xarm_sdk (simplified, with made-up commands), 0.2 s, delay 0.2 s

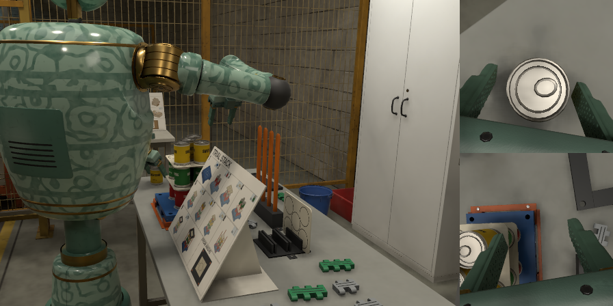R 495 -248 306, 29 29 -91, 69 -72 0, 66. L 635 71 48, 53 -18 -83, -32 -95 0, 82. Base. Camera -993 -702 563, 94 26 -23, 27 -96 1
right.set_servo_cartesian([495.5, -248.0, 306.1, -179.9, -24.3, 43.8])
right.set_gripper_position(513)
left.set_servo_cartesian([635.0, 70.6, 48.0, -179.9, -34.1, -18.6])
left.set_gripper_position(631)
base.move(0.0, 0.0, 0.0)

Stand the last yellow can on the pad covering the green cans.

right.set_servo_cartesian([495.4, -248.0, 306.2, -179.9, -24.3, 43.8])
left.set_servo_cartesian([635.2, 70.7, 48.2, -180.1, -34.0, -18.4])
left.set_gripper_position(311)
base.move(0.1, -0.1, 0.0)
